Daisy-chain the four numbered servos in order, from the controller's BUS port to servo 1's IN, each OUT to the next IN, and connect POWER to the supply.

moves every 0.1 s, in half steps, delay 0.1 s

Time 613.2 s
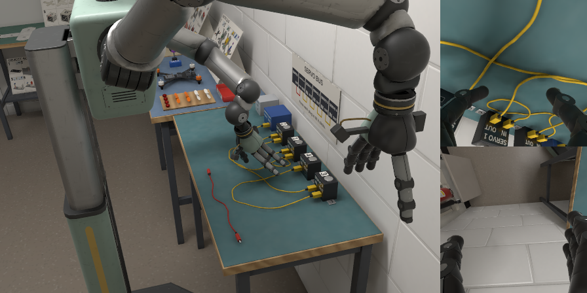C530 R562613406499600500476500597126t500425645i523574647m500574647r477574647e488522419 L516708581525595521423506564070t500551645i523397629m500464639r477398630e477620633

L448502507490468508500t500491492m500510496e505484509
L448504507489468506500t500491489m500510499e499486515
L451502506489468506500t500490488m500505500e499484515
L449504507489466506500t500490491m500505500e496484520
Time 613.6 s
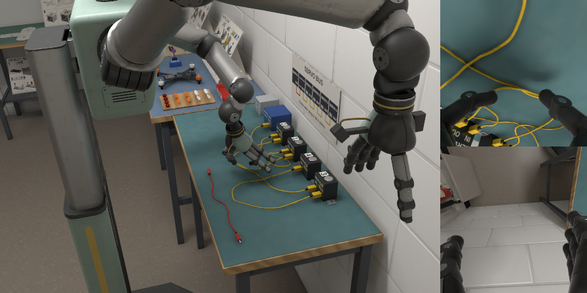C530 R562613406499600500476500597126t500425645i523574647m500574647r477574647e488522419 L505709582516597519410506543046t500539638i523397629m500475631r477398630e479616635

L449504507489466504500t500491495e495484521
L449504507489468504500t500493499e491484524
L449502507488470502500t500494500e487486524
L450502509490468501500t500493501e477494531
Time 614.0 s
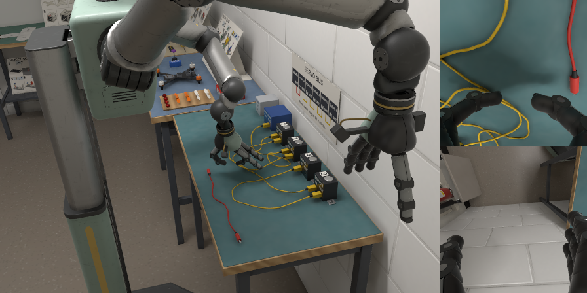C530 R562613406499600500476500597126t500425645i523574647m500574647r477574647e488522419 L495710583509599514402506519031t500529628i523397629m500480631r477398630e477613640

L448504509488468502500t500495499i500502502m500507497r500500499e467504533
L448504507487468500500t500499500i500500501m500500499r500499499
L448504507489468499500t500498500m500499501
L449504507489468498500m500497501
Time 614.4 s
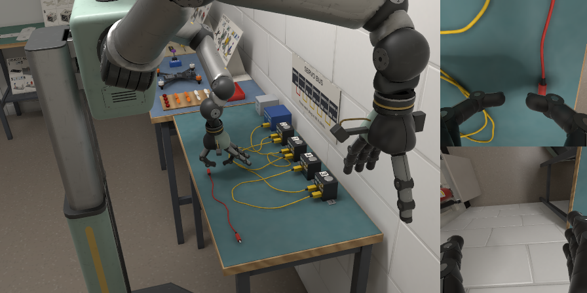C530 R562613406499600500476500597126t500425645i523574647m500574647r477574647e488523419 L484711584506600507400506494022t500523629i523398630m500483629r477400632e470613647

L452502508489470498500i500499499m500498501r500497497
L468500507493482498500r500497497e458510521
hold
hold
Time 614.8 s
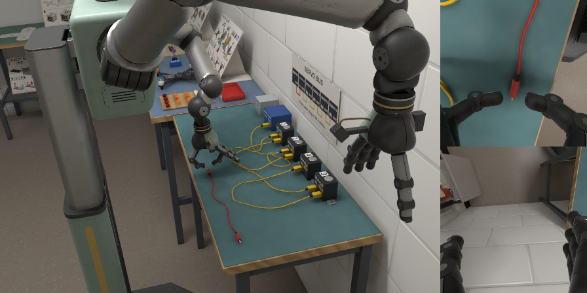C530 R562613406499600500476500597126t500425645i523574647m500574647r477574647e488523419 L475711585506600502404506473024t500522629i523398630m500480630r477400631e460615653

L500500500500500500500
L498502501500502500500
L498516505500512500500
L496532508500520500500
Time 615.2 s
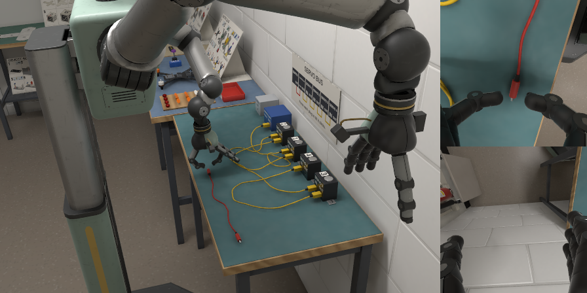C530 R562613406499600500476500597126t500425645i523574647m500574647r477574647e488523419 L475712585506600502404506474024t500522629i523398630m500480630r477400631e460615653

L496536508500516500500
L498532505500508500500
L499526503
L498520501
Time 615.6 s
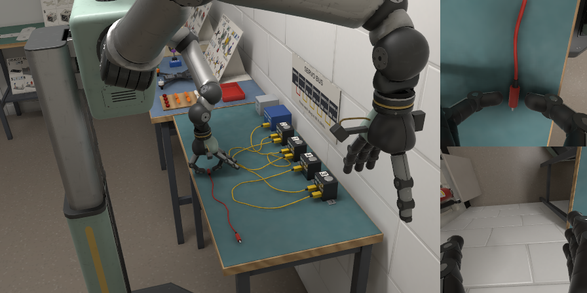C530 R562613406499600500476500597126t500425645i523574647m500574647r477574647e488522419 L474719586506600501401506484024t500522629i523398630m500480630r477400631e457617653

L498512501
hold
hold
Lt500501503
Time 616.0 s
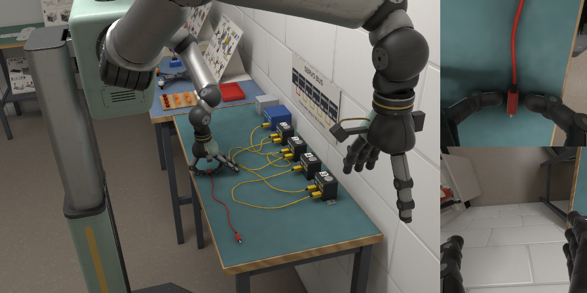C530 R562613406499600500476500597126t500425645i523574647m500574647r477574647e488522419 L474721586505600501401505485023t500521627i523398630m500480630r477400631e457618653

L501506502i500499499m500501501r500498498
Lt500497502m500505500
L499504504
Lm500505500
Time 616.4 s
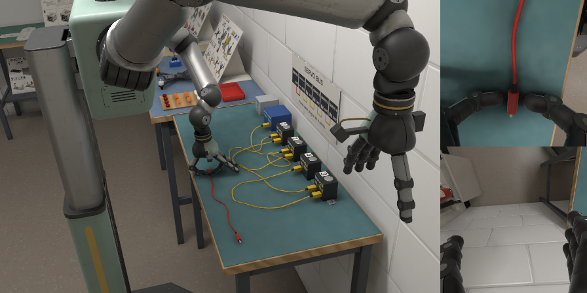C530 R562613406499600500476500597126t500425645i523574647m500574647r477574647e488523419 L474721586505600501401505485023t500521627i523399631m500481630r477400632e457618653

Lm500505500
Lt500497501m500505500
Lm500505500
Lt500497501m500505500
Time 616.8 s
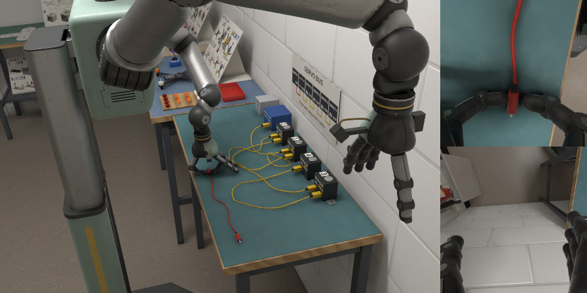C530 R562613406499600500476500597126t500425645i523574647m500574647r477574647e488523419 L474721586505600501401505485015t500519627i523399631m500487630r477401632e457618654

Lt500496501m500505500
Lm500505500
Lt500496501m500499500
Lt500498500i500499499m500504498
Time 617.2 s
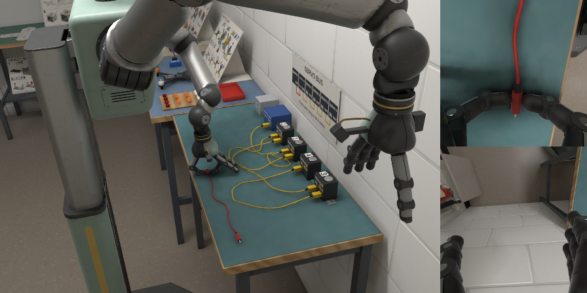C530 R562613406499600500476500597126t500425645i523574647m500574647r477574647e488522419 L474721586505600501401505485009t500517628i523399631m500491631r477401632e457618654

Lt500492496i500501501m500514490r500500499
Lt500486491i500504503m500524481r500502502
Lt500482489i500506505m500528476r500505504
L501502502i500507506m500526478r500505504
